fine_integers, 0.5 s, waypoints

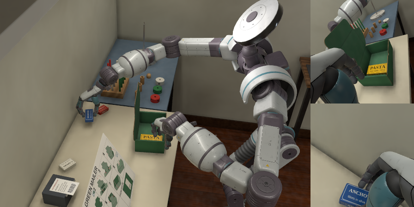R 925 -161 868, 2 25 -97, 100 6 4, 42, tips 21 24 153, 30 86 155, 6 88 155. L 528 206 1003, 4 -9 -100, -42 90 -10, 71, tips 21 -12 153, 30 -103 155, 6 -103 155. Base. Camera 655 1572 2243, -5 -80 -60, -100 4 3
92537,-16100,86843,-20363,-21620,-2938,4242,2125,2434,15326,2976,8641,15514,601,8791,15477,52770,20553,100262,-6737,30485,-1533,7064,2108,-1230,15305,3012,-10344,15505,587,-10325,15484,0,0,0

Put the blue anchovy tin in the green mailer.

78102,-27679,92752,-19289,-22393,-2793,2779,2327,3635,15225,2962,7800,15353,607,8349,15364,52737,20528,100291,-6736,30478,-1517,7125,2118,-1174,15300,3008,-10363,15505,591,-10342,15487,14,10,0
